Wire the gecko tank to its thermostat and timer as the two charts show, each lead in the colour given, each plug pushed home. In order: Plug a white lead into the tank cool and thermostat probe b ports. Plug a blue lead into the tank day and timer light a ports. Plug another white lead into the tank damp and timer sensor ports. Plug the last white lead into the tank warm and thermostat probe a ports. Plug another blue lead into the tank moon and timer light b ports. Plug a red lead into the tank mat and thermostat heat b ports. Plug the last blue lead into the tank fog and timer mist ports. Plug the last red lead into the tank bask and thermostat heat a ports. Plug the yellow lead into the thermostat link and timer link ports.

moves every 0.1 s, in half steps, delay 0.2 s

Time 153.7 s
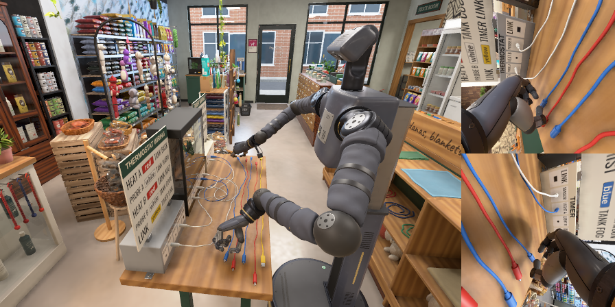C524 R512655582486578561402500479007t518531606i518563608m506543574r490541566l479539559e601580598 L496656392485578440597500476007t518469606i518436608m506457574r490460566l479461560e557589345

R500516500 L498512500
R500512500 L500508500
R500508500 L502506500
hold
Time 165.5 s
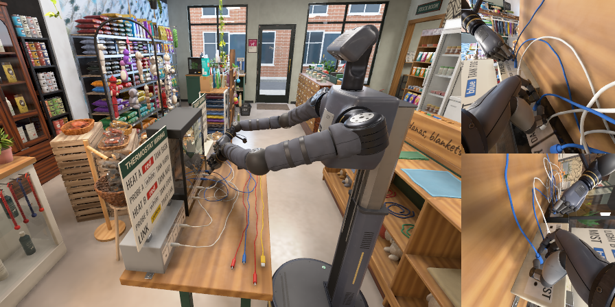C524 R476650577434574507489500401007t519531606i518562608m507544567r490542558l478541553e584597586 L470649521433574496489484402007t520469607i519439608m506455563r490457556l478458550e524587428

Rm500500502r500500502l501499503 L500500498
Rm500500502r500500502 L500502496
Rr500500502l500500502 Lt502500500
Rr500500502
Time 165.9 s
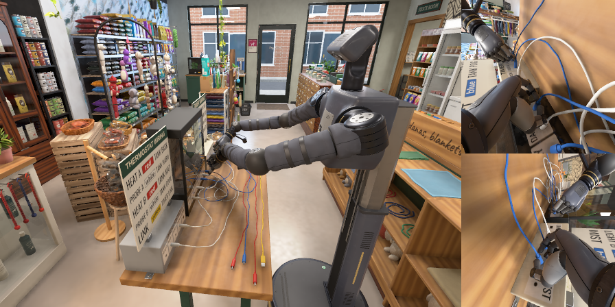C524 R476650577434575507489500401006t518531606i518562608m507543573r490541563l479539557e584597586 L470649521433574496489484402007t520469607i519439608m506455563r490457556l478458550e524587428

Lt502501500
Rr500499501
Rt500504500i500496500 Lt498496499i499504500m500501512r500503511l501503509
Rt500505500 Lt497495499i499505500
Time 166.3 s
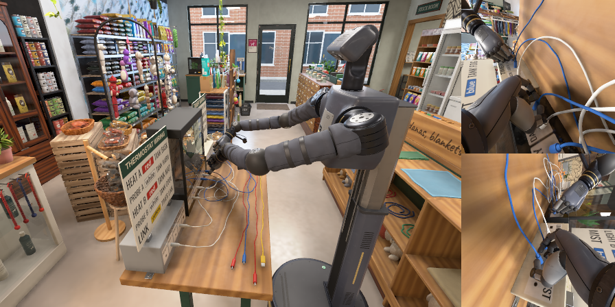C524 R476650577434575507489500401006t518531606i518562608m507543574r490541566l479539559e584597586 L470649521433574496489484402006t520468607i519439608m506455563r490457556l478458550e524588428

Ri501495500 L498500500502500500500i500505500
Rt500501500i501495500 Lt499501500i500501500
Rt500501498i500497498 Lt501493496i502507495m500500499r500499499l500499500
Rt501510494i502490494m500500498r500501498l500501498 Lt502485491i503514490m500500497r500500497l500500498
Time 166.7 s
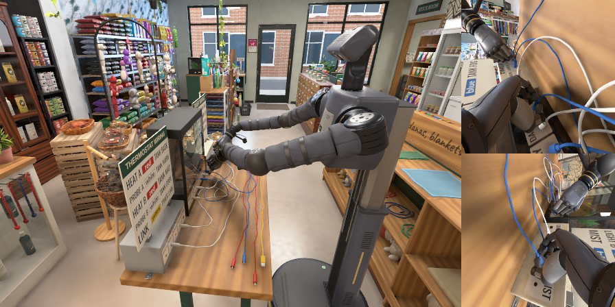C524 R476650577434575507489500401001t518535607i518559608m507543574r490540566l479539559e584597586 L470650521433574496489485402001t518466607i518442608m506457574r490460566l479461559e524588428

Rt502518488i503484488m500500497r500500497l501500497 Lt502479487i504519486l501500497
Rt503520487i504482487m500500497l501501497 Lm500500497r500500497l501500497
Rt503521487i504480487m500500497r500500497l501501497 Li504520487m500500497r500500497
Rt502520488i503482488m500500497r500500497 Lt502485492i503517490m500500497r500500497l501500498
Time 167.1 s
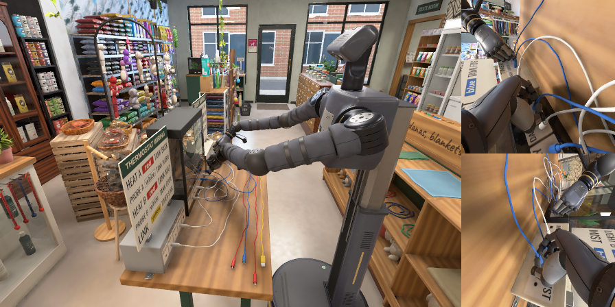C524 R476650577434575507489500401000t518535606i519558607m507543572r490540564l479539557e584597586 L470650521433574496489485402000t518464605i519443607m506456572r490460564l479461557e524588427

Rt502515491i503485491m500500497l500500498 Lt501490495i502512493m500500497r500500497l500500498
R498498500t501511494i502489494m500500497r500500497l500500498 L498496500t502488494i503514491m500500497r500500497l500500498
R494496501t501510495i502490495m500500497l500500498 L494494501t502485492i503516489m500500497l500500498
R492496501t501511494i502489494m500500497r500501497l500501498 L492496499t502483491i503518488m500500497r500499497l500499498
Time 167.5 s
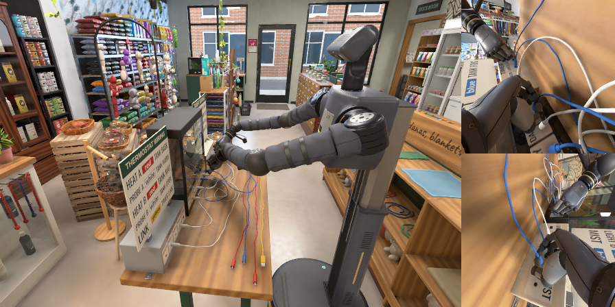C524 R476650577434575507489500401000t518535606i518558608m507543568r490540561l479540555e584597586 L470650521433574496489485402000t518463605i519443608m506456568r490460560l479461554e524588427

R488498501t501513492i503487492m500500497l500501498 L488498499t502481489i504519486m500500497
R488498501500502500500t501515491i503485491 L486500500l500499499
R488500501t501517490i504484490m500501498r499501499 L486500498m500499498r500499499l500499499
Rt501519488i504482488r499501499l500501499 L486500498t502482490
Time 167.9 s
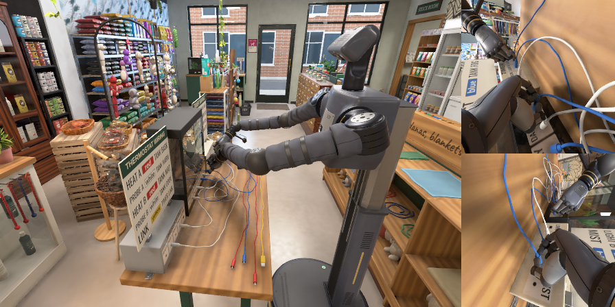C524 R476649577434575507489500401000t519535606i518557608m507543564r490541557l478541552e583597585 L470649521433574496489485402000t519463605i519444608m506456564r490459557l479460552e524587428

Rt501521486i504480486m500501499
Rm500501499r500501499 Lr499499499l500499499
Rt501521487r500502499
Rt500516490i503484490r500501499 L488500497t501487493i503515490
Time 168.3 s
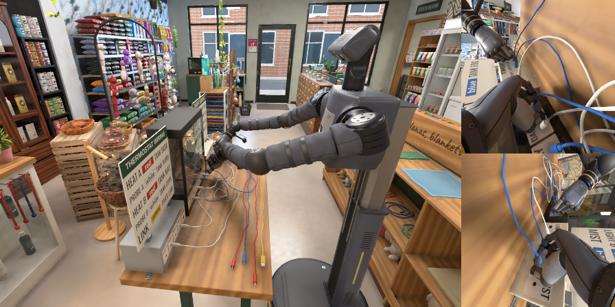C524 R476649577434575507489500401001t519535606i519557608m507544563r490542556l478542551e583597585 L470649521433574496489485402000t519463604i519444607m506455563r490459557l478459551e524587428

R496500500t500506497i501494497r500499500 L494500499t501495498i501506497r501500500l500500501
R500500498t500499500i500501500m500499501 L498500498t500501500i500499500r501501501l500501501
Rt500497500i500502500 L500500498t500502501i500498500
Rt500496501i499504500 Lt500503501i500497500
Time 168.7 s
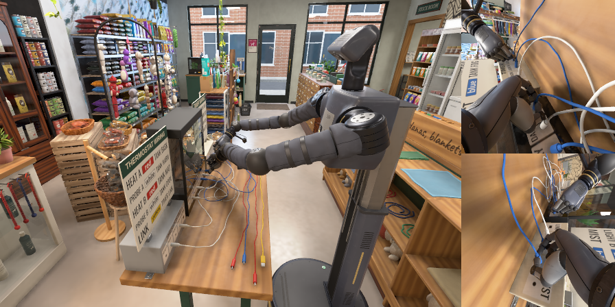C524 R476649577434575507489500401001t520535606i519558608m507545563r490542556l478542551e583597586 L470649521433574496489485402000t519464604i519443608m506455563r491458556l478459551e524588428

Lt500503502
Rt500499500i500503500m500500501r500500502l500499501 L500502500502500500500t500503501
Rt499500500i500502500m500499506r500500504l501497503 Lt500500499i500499500
R502500500m500500506r500501505l500499504 L500500500500500500500t499500499i499498500m500501504r500501502l501501502
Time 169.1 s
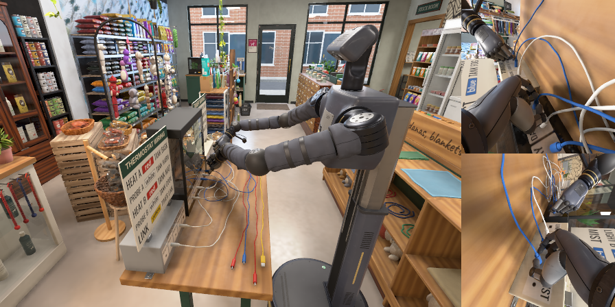C524 R475649577434575507489500401006t520531607i518561608m507544563r490542556l478542551e583597586 L469649520433574496489485402004t519467606i519440608m506455563r491459557l478459552e524588427

Rt498500500m500500506r500499506l501498504 L500500500m500501505r500500503
R502502502m500500505r500499505l501498503 L502500500t499501501m500500506r499500504l501501504
R502502502r500498503l501499504 Lm500500506r499500502l500500502
R502502500m499500503r500500502 L502500500498500500500r500500502l500500502
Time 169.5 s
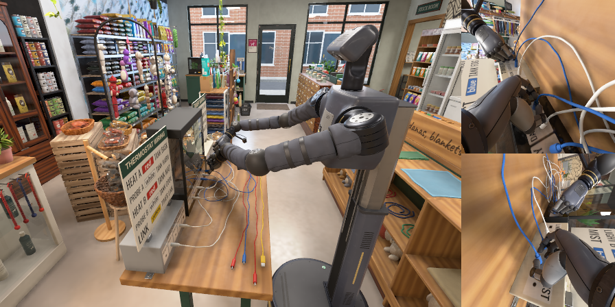C524 R476649577434575507489500401006t518532607i518563608m507544570r490541562l479540555e583597586 L469649521433574497489485402005t518467605i518438608m506456567r491459559l479460553e524588427

R502500500r500500502l500501503 Lm500500502r500500502l500500502
Lm500500502
Rm500500501l500500501 L500500500m500500502r500500502l500500502
Lr500500502l500500502
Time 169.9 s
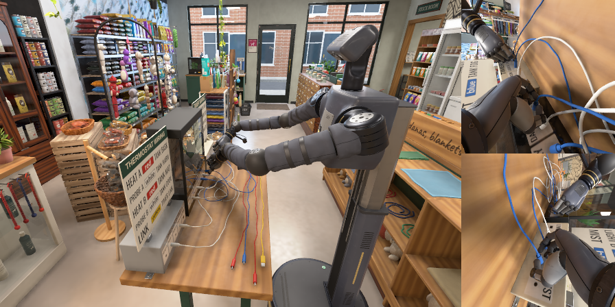C524 R476650577434575507489500401007t517531607i518563608m506543574r490540565l479539559e584597586 L470649521433574496489484402006t518468606i518438608m506456571r490459562l478460556e524588428

Lm500500502r500500502
Lr500500502
Ll501500501
hold
L500500502r500500501
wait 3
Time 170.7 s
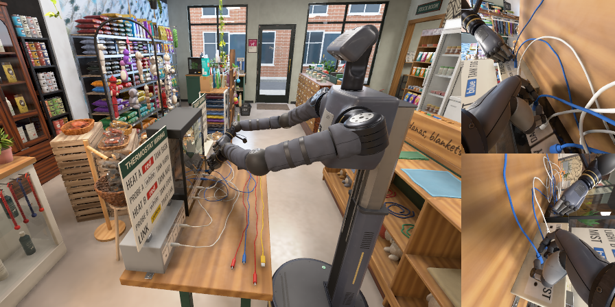C524 R476650577434575507489500401006t517531607i518563608m506543574r490540566l479539560e584597586 L470649521433574496489484402006t518468606i518438608m506457574r490459566l479461559e524588428

L500494498
L500490498t499501500
hold
hold
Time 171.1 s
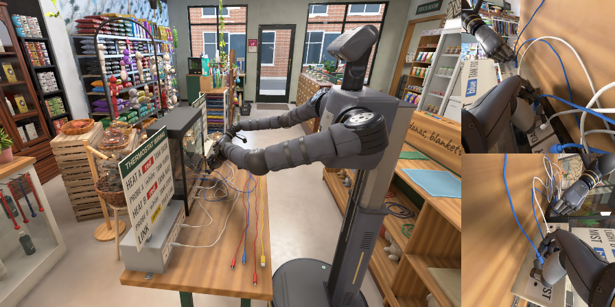C524 R476650577434575507489500401006t517531607i518563608m506543574r490540566l479539560e584597586 L470649521432574496489484402006t518468606i518438608m506457574r490459566l479461559e524588428

hold
Rt500505500i500495500 Lt500495500i500505500
hold
Ri500495500 Li500505500
Rt500499500i500499500 Lt500502500i500501500
Rt501505496i502492495m500500498r500500499l500500499 Lt501495496i502508495m500500498r500500499l500500499
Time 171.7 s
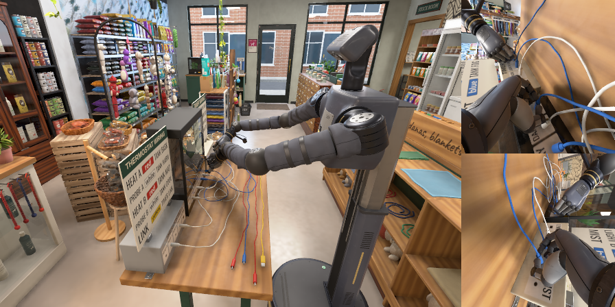C524 R476650577434575507489500401002t517535607i518560608m506543574r490540566l479539560e584597586 L470648521433574496489484402002t517466606i518441608m506457574r490459566l479461559e524587428

Rt502514491i503485490m500500497r500500497l500500497 Lt502486491i503515490m500500497r500500497l500500497
Rt503520487i504481486m500500497l501500497 Lt503479487i504519486m500500497
Ri503482488m500500497r500500497 Lt503480488m500500497r500500497
Rt502519488m500500497r500500497l501501497 Lt502479488i503520486m500500497r500500497l501499498
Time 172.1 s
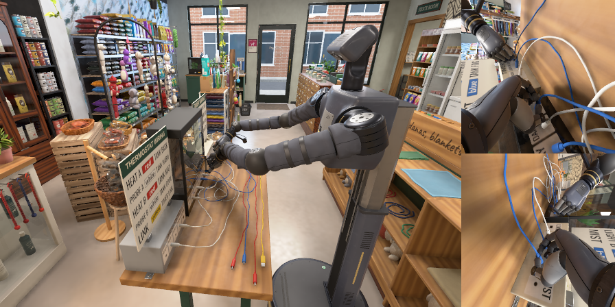C524 R476650577434575508488500401000t518535606i519558607m506543573r490540565l479539559e584597586 L470648521433574496489484402001t518466605i519443608m507456573r490459565l479461558e524587428

Rt501515492i502485492m500500497 Lm500500497l501499498
Rt501510494i502489494m500500497r500500497 Lt502483490i503517488m500500497r500500497l501499498
R498498500t501509495i501490495m500500497r500500497l500500498 L498502500t502487493i502514491m500500497r500500497l500500498
R494496501m500500497l500500498 L494504499t501491495i501511494m500500497l500500498
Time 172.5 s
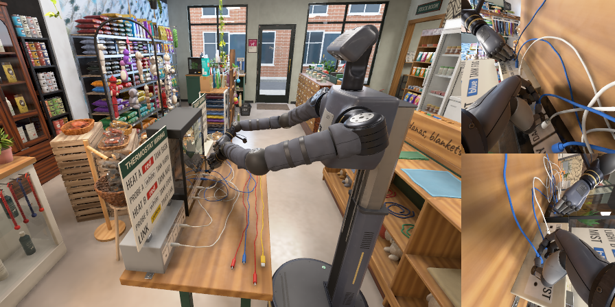C524 R476650577434575507489500401000t518536606i519558608m506543569r490540561l479540555e584597586 L470648521433574496489484402000t517465606i519443608m507456569r490459561l479460555e524587428

R490498501m500500497r500501497l500500498 L490504499t502490495i502512493m500500497r500499497l500500498
R488498503t501512493i502489493m500500497l500501498 L488504497t501487493i502513491m500500497l500500498
R488500503t501514492i503487492m500501498 Lt501485492i503515490m500499498l500499498
Rt501516491i503485490r499501499 L490502499t501483490i500516489r499499499
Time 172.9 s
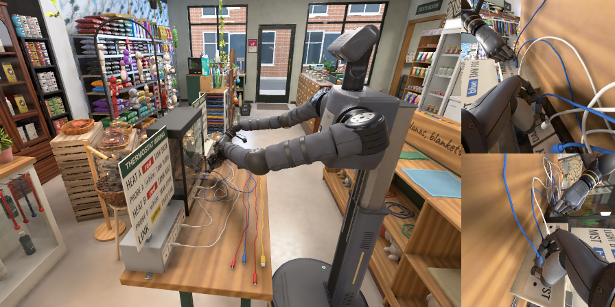C524 R476649577434575507489500401000t518535606i518557608m506543565r490540558l479540553e583597586 L470649521433574496489485402001t518465606i518443608m507456565r491459558l479460553e524587428

Rt501518490i504483489m500501499l500501499 Lt502481489i501518488m500499499
Rt501520488i504481487r499501499 Lt503479487i503520486r499499499l500499500
Rt501520487i504480486r500502499 L490502497r500499499
hold
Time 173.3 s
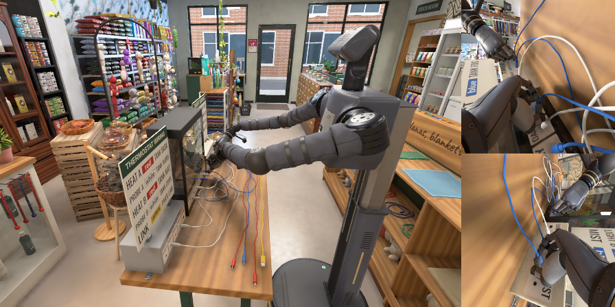C524 R476649577434575507489500401001t519535606i519558608m506544563r490542557l478541551e583597585 L469649521433574496489485402001t518465606i520443608m507455563r490458556l479459551e524587428

R490498501
R488498503 L487500495
R484498504 L483500496
R480498504 L477500497
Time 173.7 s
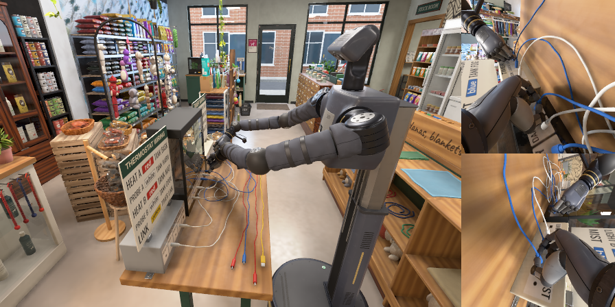C524 R476649577434575507489500401001t519536606i519558608m506545563r490543556l478542551e583597585 L469649521433574496488485402001t518465607i519443608m507455563r490457556l478458551e524587428

R476498505 L473502495
R472498505500502502500 L469504493500498502500
R472500505501502506500 L469506491501500506500
R478500504501502510500 L473506491501500510500
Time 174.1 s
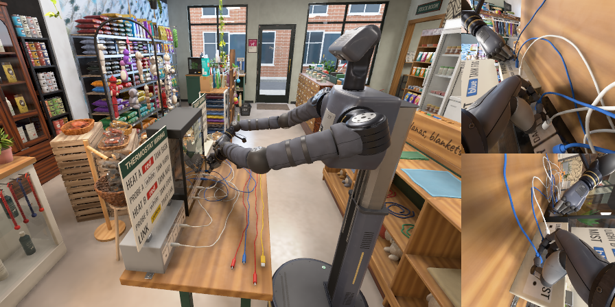C524 R475649577434575507489500401000t520536605i519558608m506545563r490543556l478542551e580598584 L468648522432574497488485402001t521465606i519443608m507455563r490457556l478458551e524587430

R482498504501502510500 L479506490499500508500
L479506490498498504500
hold
R482496504500502502500 Lt498479486
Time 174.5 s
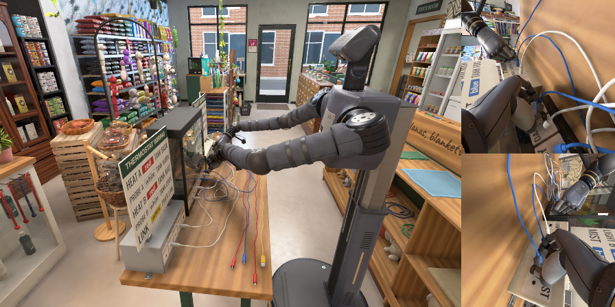C524 R474649577430571508489500401000t520536605i519558608m506545563r490543556l478542551e582599584 L467648522429570498488485402001t521465606i519443607m507455563r490457556l478458551e525588429

hold
hold
R490498501500500500500t499510495i502489494 L489502495t499488494i502511494
R498500498t500499500i500499500 L498500498500500502500t501500500i500501500
R500498498t500498500i500501500 L500500500t500502500i500499500e503510494
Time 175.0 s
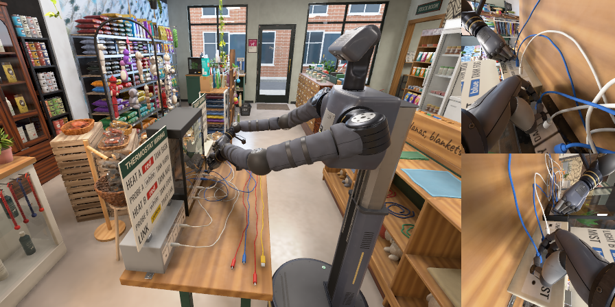C524 R474649577430571507489500401000t520536605i519558608m506545563r490543556l478542551e582599584 L467648522429570498488485402001t521465606i519443607m507455563r490457556l478458551e525588429

R502496498t500497501i499503500 L502496498t501503500i500497500e506512495
R506488497t500496501i500504500 L508488497500498498500t500504501i499496500
R514478496500500498500t500497500i500503500 L518476496500498496500t500503500
R536466496499500494500i500503500m500500501 L538464494499498492500t498501500i499496500m500501504r500502502l500501501
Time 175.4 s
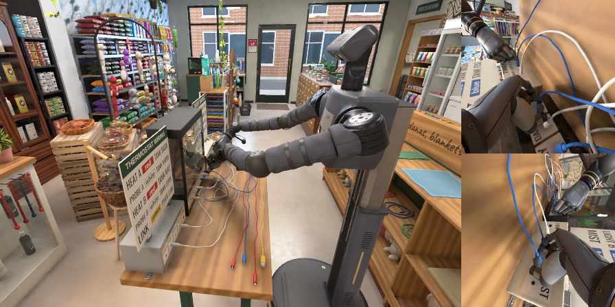C524 R474649577430571507490500401003t521534606i519559608m506545563r490543556l478542551e583598585 L468648522428569498489485402003t521467607i518442608m507455563r490457556l478458551e525590427

R554460496499502490500t498500500m500499505r500499502l500499501 L553460486501496488500m500502507r500502506l501502505
R558470496499514488500m500499506r500498506l501498505e559456540 L551470452501486490500t497499500i500498500m500502508r500500505l500502503
R554484494497528490500t498500501m500500506r500498504l500498504 L541486417501474492500m500500506r500501503l501502506
R545494491497534494500m500500506r500498507l501499506 L531496400503468494500t498500500m500499505r500500502
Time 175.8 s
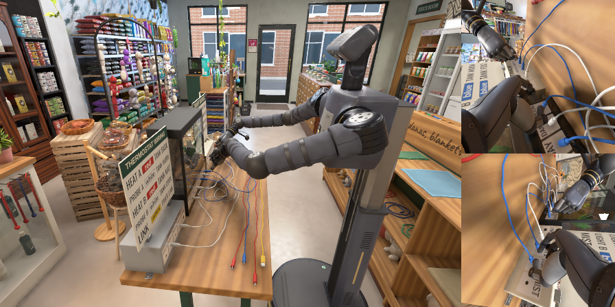C524 R483642577434575509487500401007t520531606i518563608m506544565r490543557l478541551e594591592 L477640519433574496491486401007t520469607i518437608m507457568r490459559l478459554e523589419

R537498492500534496500t499500500m500500505l500499504 L525500397504466496500r500500502l501501504
R532500496500534498500t499500500m500500504r500499505l501500504 L520504395502466498500r500500502l500500502e513518420
R530500497498534498500m500500502r500500502l500500502 L519504397502466500500r500500502e516514424
R532502494498534498500 L519504397502466500500r500500502l500500501
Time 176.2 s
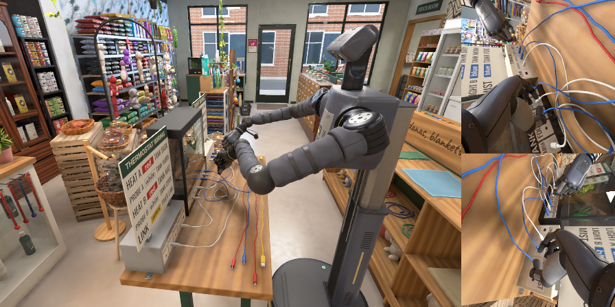C524 R493640576442578524462501407007t518531606i518563608m506544573r490540564l479539558e604581598 L484639496439577482514488402007t518469607i518437608m507456574r490459563l479461558e525594400

R532502494498534500500l500500501e527492503 L518504395502466500500r500500502
R530502495498536500500 L516506396504466500500
R528504497500536500500 L516506396502466500500r500501501
R524502497500536500500 L516506396502466500500
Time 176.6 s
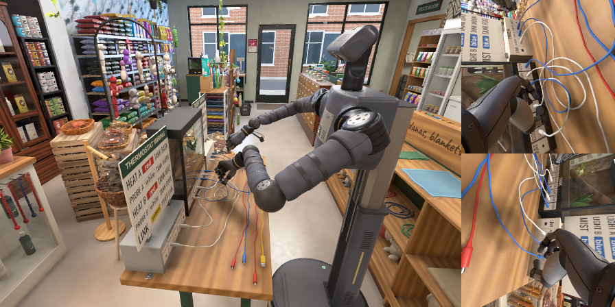C524 R500641575450578537440500420007t518531606i518563608m506544574r490540566l479539559e610579599 L488640473445578470538491408008t518469607i518437608m507456574r490459565l479461560e531598384

R524502497500536500500 L514506396502466502500e535498432
R526502499500536500500 L514506396500468502500
R526504499500536500500 L514508396500468502500
R526506497502536500500 L514508396502466502500
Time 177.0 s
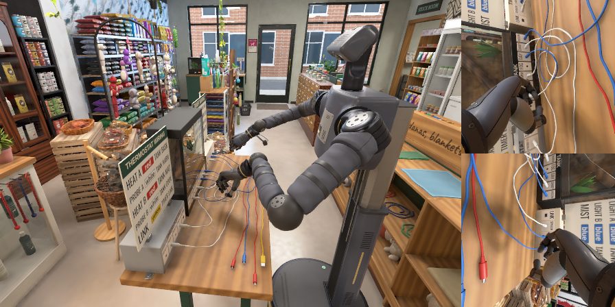C524 R505642575460579548423500436007t518531606i518563608m506544574r490540566l479539560e614584597 L491641453452578460558494418008t518469607i518437608m507456574r490460566l479461560e537598372

R526506497502536500500 L515508398502466502500
R526506499500536500500 L515508398500468502500e542482443
R528510499500536500500 L515510398500468502500e540476445
R528510497500536500500 L515514398500466502500e543478449
